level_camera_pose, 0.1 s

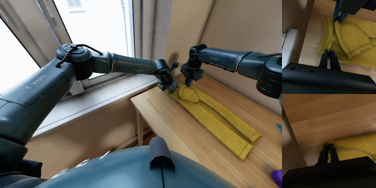R 288 422 497, 10 99 7, 55 0 -84, 10. L 172 419 434, 43 86 27, 52 1 -85, 10. Base. Head 8 46. Camera 1174, 0 72 70, 100 0 0
R572606374510599507555500416010 L543605359543586527552501415010 B500500500 E500500

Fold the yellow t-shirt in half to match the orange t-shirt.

R572606374510599506555499416005 L543605358543587526552500414005 E501500
